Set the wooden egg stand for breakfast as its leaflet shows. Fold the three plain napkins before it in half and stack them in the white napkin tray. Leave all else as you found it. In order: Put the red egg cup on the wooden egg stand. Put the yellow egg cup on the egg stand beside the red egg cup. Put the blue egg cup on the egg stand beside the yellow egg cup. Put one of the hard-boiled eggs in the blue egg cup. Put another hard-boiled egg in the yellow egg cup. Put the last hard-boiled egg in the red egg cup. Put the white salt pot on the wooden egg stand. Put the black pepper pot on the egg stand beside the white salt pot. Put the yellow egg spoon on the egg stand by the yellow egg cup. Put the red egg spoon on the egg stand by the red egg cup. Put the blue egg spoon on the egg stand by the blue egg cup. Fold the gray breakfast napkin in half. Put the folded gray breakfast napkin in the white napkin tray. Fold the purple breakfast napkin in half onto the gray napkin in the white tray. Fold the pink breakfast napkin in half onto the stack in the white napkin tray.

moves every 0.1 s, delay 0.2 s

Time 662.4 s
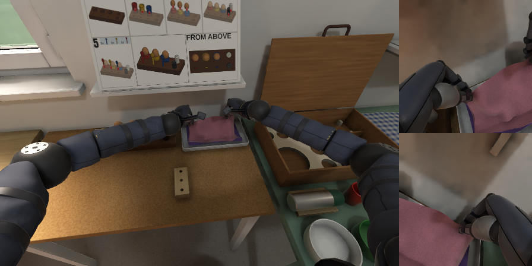C546 R533631405479594527486470594000t515546625i516558627m507545563r490543556l478541551e602586310 L493631396529590532509531405000t515455625i518444627m506455563r490457556l478458551e423577304 E488546

R499504502 L500504504
R499505503499500500500 L499504504
R500505503 L498505504
R500504503 L499505505
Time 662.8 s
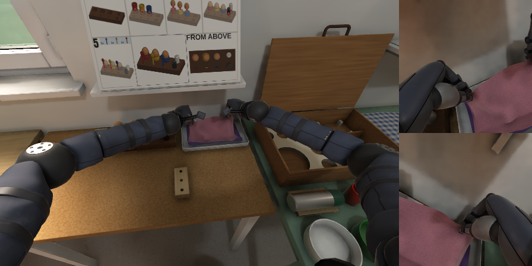C546 R533633406479594526486470594000t515546625i516558627m507545563r490543556l478541551e601587311 L493633398530590531509530405000t515455625i518444627m506455563r490457556l478458551e425578304 E488546

R499505502 L499505505
R500505503500501500500 L500505504499500500500
R500505503 L499504504
R499504503499500500500 L499504505
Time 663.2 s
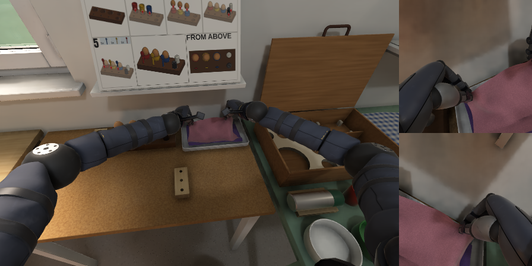C546 R532636407479594526486471595000t515546625i516558627m507545563r490543556l478541551e599588312 L492636400529590531509530405000t515455625i518444627m506455563r490457556l478458551e427579304 E488546

R499505503 L499505505
R499504503 L500505504
R500505503 L500505504
R500505503 L499505504499500500500
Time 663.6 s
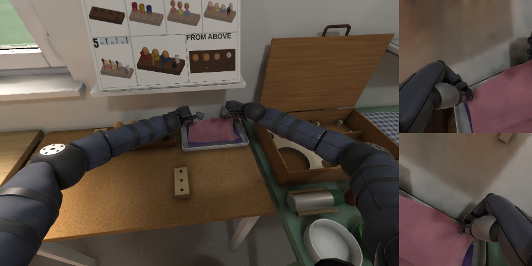C546 R532638409479594525486472595000t515546625i516558627m507545563r490543556l478541551e598588313 L492638402530591530509529405000t515455625i518444627m506455563r490457556l478458551e430580305 E488546

R500505502 L499504504
R500504503499500499500 L500504504
R500504503 L499504503
R499503502 L499503503
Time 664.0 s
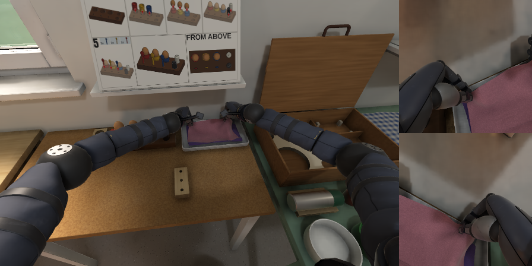C546 R532640410479595525486472595000t515546625i516558627m507545563r490543556l478541551e596589313 L492640404530591530509528404000t515455625i518444627m506455563r490457556l478458551e433581305 E488546

R499503501 L500503502
L500502501
R500501500 L500501501
hold
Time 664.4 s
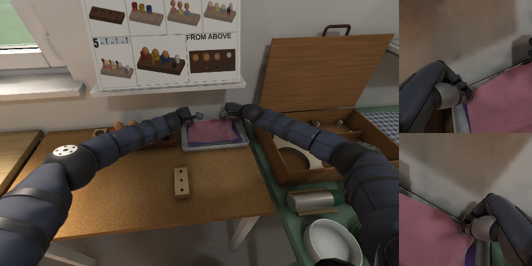C546 R532641411479595524486473595000t515546625i516558627m507545563r490543556l478541551e595589314 L492642405530591529509528404000t515455625i518444627m506455563r490457556l478458551e434581305 E488546

R500500500
hold
hold
hold
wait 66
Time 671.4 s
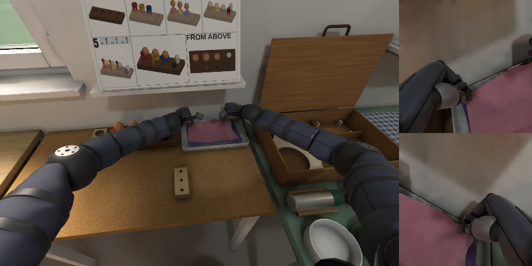C546 R532642411479595524486473595000t515546625i516558627m507545563r490543556l478541551e595589314 L492642405530591530509528404000t512455625i516445626m506455563r490457556l478458551e435581305 E488546

hold
Li503525489
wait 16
R500500500 L499500500
hold
R499501500 L499501500
R498501501 L499502501
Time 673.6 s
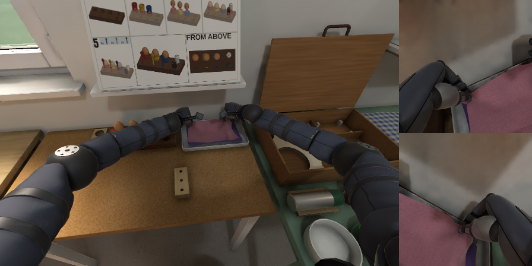C546 R532642411479595524486473595000t515546625i516558627m507545563r490543556l478541551e595589314 L491642405530591530509528404000t512455625i516445626m506455563r490457556l478458551e435581305 E488546

R498502501 L499502501
R498502501 L498502501
R498503501 L498502501
R498503501500501499500 L498503501
